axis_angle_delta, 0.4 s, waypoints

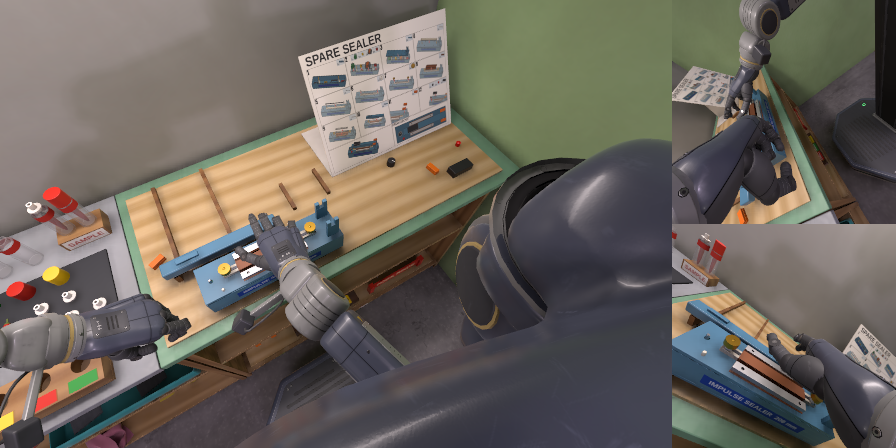R 378 -55 101, 34 0 -94, 94 -1 34, 37, tips 71 83 87, 22 136 105, 3 133 119, -17 107 120, -34 73 105. L 307 170 135, -1 0 -100, 0 100 0, 8, tips 17 -30 106, 18 -63 107, 7 -43 74, -10 -40 66, -21 -39 59. Base. Head -30 60. Camera 89 -32 683, 43 -25 -87, -50 -87 0

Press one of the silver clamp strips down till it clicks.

right position: -0.1 0.0 0.0; gripper: 1.0; thumb: -1.4 0.6 -0.3; index: -0.5 -3.3 2.0; middle: 0.0 -2.9 0.7; ring: 0.1 1.3 -0.5; little: -0.6 3.6 -0.8
left position: 0.0 0.0 0.0; rotation: 0.98 0.20 -0.06 0.1; gripper: 0.9; thumb: 0.0 0.0 -0.1; index: 0.0 0.0 0.0; middle: 0.0 0.0 0.0; ring: 0.0 0.0 0.0; little: -0.1 0.0 0.0
base: 0.0 0.0 0.0
